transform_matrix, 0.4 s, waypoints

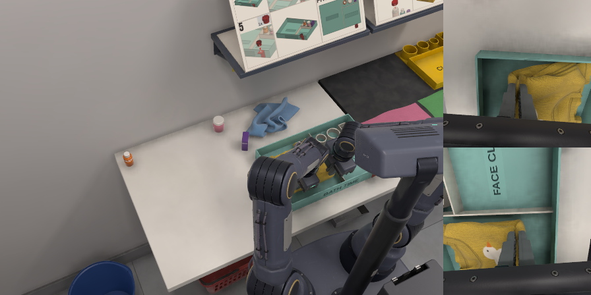R 338 -179 55, 18 0 -98, -98 1 -18, 4. L 339 -48 56, 19 0 -98, 98 0 19, 5. Base. Camera -292 483 1274, 57 -25 -79, -43 -90 -2
right matrix: -0.007 -0.984 0.181 0.338 -1.000 0.007 0.000 -0.179 -0.001 -0.181 -0.984 0.055; gripper: 0.004
left matrix: 0.005 0.983 0.185 0.339 1.000 -0.005 -0.002 -0.048 -0.001 0.185 -0.983 0.056; gripper: 0.005
base: 0.000 0.000 0.000

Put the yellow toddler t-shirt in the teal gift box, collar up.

right matrix: -0.007 -0.992 0.124 0.327 -1.000 0.007 0.000 -0.179 0.000 -0.124 -0.992 0.038; gripper: 0.000
left matrix: 0.005 0.992 0.123 0.329 1.000 -0.004 -0.006 -0.049 -0.006 0.123 -0.992 0.038; gripper: 0.000
